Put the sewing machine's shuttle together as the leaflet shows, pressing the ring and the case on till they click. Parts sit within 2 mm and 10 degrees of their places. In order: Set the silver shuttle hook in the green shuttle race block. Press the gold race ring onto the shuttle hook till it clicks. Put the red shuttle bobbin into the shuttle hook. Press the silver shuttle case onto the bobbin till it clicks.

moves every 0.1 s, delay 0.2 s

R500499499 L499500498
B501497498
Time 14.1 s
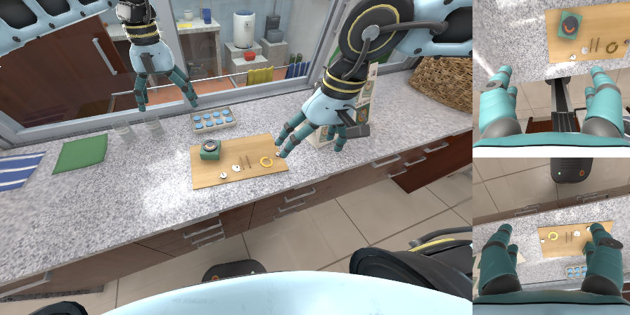C552 R543570314500600500401500485112t519434631i519566631m481566631r481434631e605507269 L455561344500600500599500515112t519566631i519434631m481434631r481566631e414519281

B502488494
R501500499 B504476489
L506499501 B506464484
B508455479
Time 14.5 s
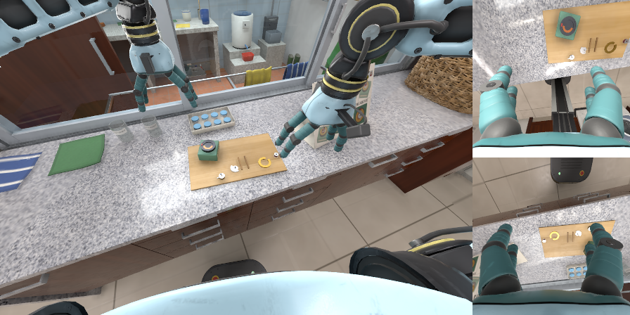C552 R543569314501600500401501485112t519434631i519566631m481566631r481434631e606507270 L456561344501600500599499515112t519566631i519434631m481434631r481566631e414519281

B509448476
L503499499 B509445474
B509445474
B509447475
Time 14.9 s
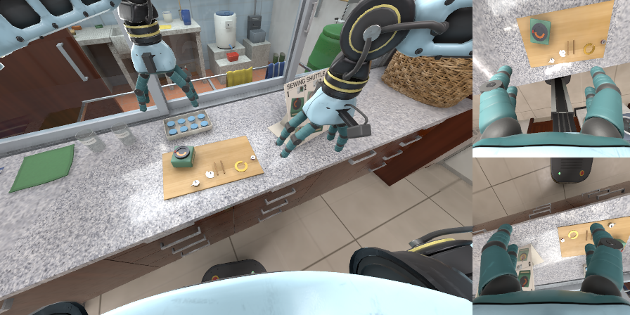C552 R543570314500600500401500485112t519434631i519566631m481566631r481434631e605507269 L456561345500600500599500515112t519566631i519434631m481434631r481566631e415519281

B508452478
B507460481
B505470486
B503481491
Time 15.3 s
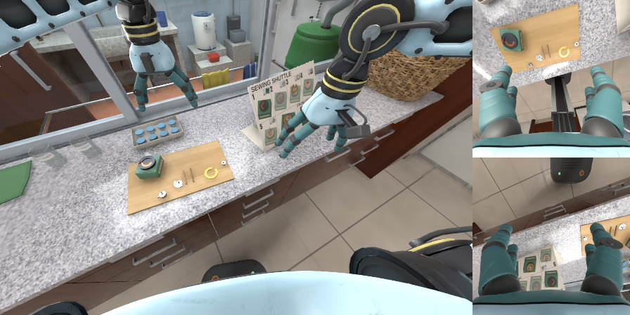C552 R543570314499600500401499485112t519434631i519566631m481566631r481434631e601507269 L455561344500600500599500515112t519566631i519434631m481434631r481566631e410519279

hold
hold
hold
hold
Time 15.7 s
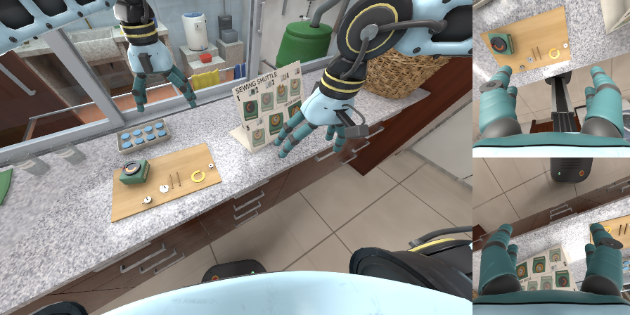C552 R542570313500600500401500485112t519434631i519566631m481566631r481434631e602506269 L454561344500600500599500515112t519566631i519434631m481434631r481566631e411519280

hold
hold
hold
hold
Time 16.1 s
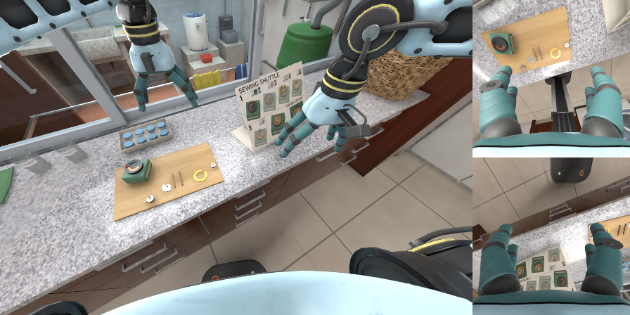C552 R543570314500600500401500485112t519434631i519566631m481566631r481434631e605507269 L455561345500600500599500515112t519566631i519434631m481434631r481566631e414519281

hold
L495504496500504500500t500493500i500507500m500507500r500493500
L494511495500508500500t500488500i500512500m500512500r500488500
L489523491500517500500t500488500i500512500m500512500r500488500
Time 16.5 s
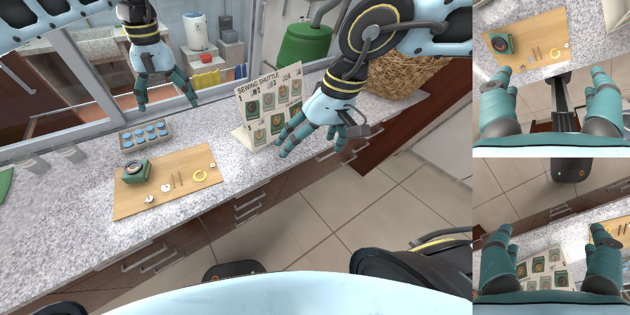C552 R543569314500600500401500485112t519434631i519566631m481566631r481434631e605507269 L455561344500600500599500515112t519566631i519434631m481434631r481566631e414519281

L484534488500525500500t500489500i500511500m500511500r500489500
L477544484500534500500t500489500i500511500m500511500r500489500
L473551481500539500500t500489500i500511500m500511500r500489500
L471555479500542499500t500489500i500511500m500511500r500489500
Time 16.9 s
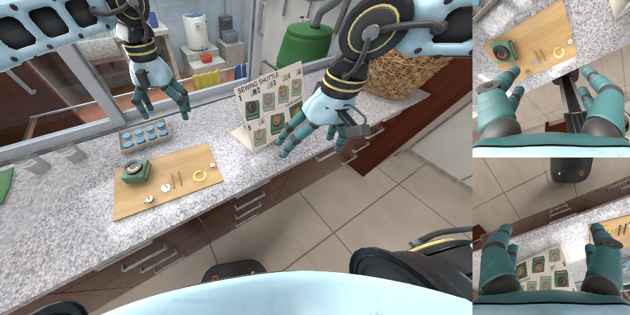C552 R543570314500600500401500485112t519434631i519566631m481566631r481434631e604507269 L452568342500600500600500498091t519553631i519446631m481446631r481554631e408522280

L471557479500543499500t500489500i500511500m500511500r500489500
L472558479500543500500t500489500i500511500m500511500r500489500e472526484
L472558479500544500500t500488500i500511500m500511500r500489500e475524483
L472557479500544500500t500488500i500512500m500512500r500488500
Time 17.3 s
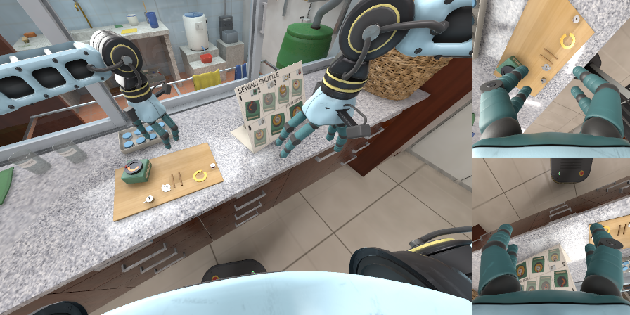C552 R543569314500600500401500485112t519434631i519566631m481566631r481434631e605507269 L442588336500600500585500447062t519538631i519460631m481460631r481540631e397531275

L472557479499544500500t500488500i500512500m500512500r500488500
L472557479499543500500t500494500i500513500m500513500r500487500
L474557480500543500500t500494500i500506500m500506500r500494500
L478555483500540500500i500506500m500506500r500494500
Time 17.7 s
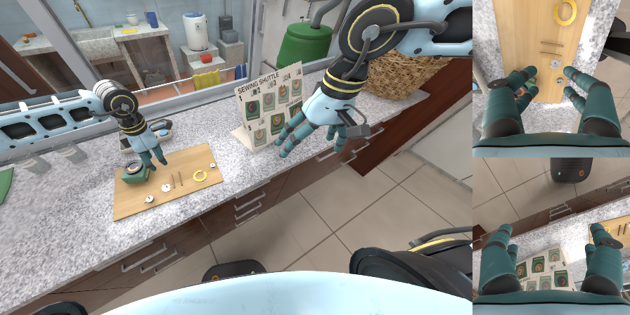C552 R543570314500600500401500485112t519434631i519566631m481566631r481434631e605507269 L432608329500600500547500412035t519524631i519473632m481473632r481527632e388540269

L484550487500536500500t500493499i500507498m500507498r500493498
L490539492500527500500t500499500i500502500m500502500r500497500
L496526496500519500500i500501500m500501500r500499500
L499514497t500502500
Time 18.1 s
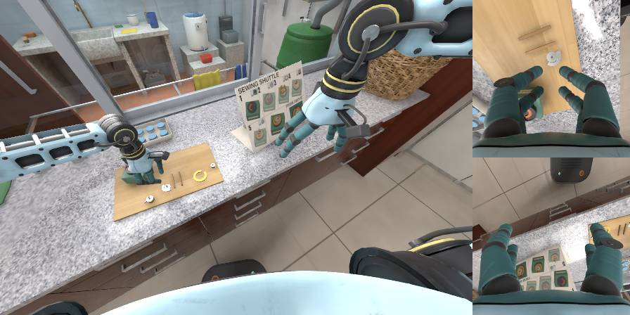C552 R543570314500600500401500485112t519434631i519566631m481566631r481434631e605507269 L425627324500600499503499400021t519518631i519481631m481481631r481519631e384548264

hold
hold
hold
hold
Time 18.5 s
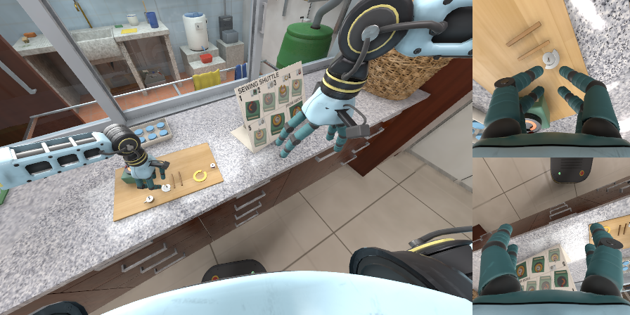C552 R543570314500600500401500485112t519434631i519566631m481566631r481434631e605507269 L425632323500600499491499400023t519519631i519481631m481481631r481519631e384551264

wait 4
L501505500500501500500t500497499i500505498m500505498r500495498e503497504
L502511501t500489496i500518493m500518493r500482493e505502508
L503515503t500496499i500507498m500507498r500493498e505504508
L503516503501501500500t500488495i500518492m500518492r500482492e505506508
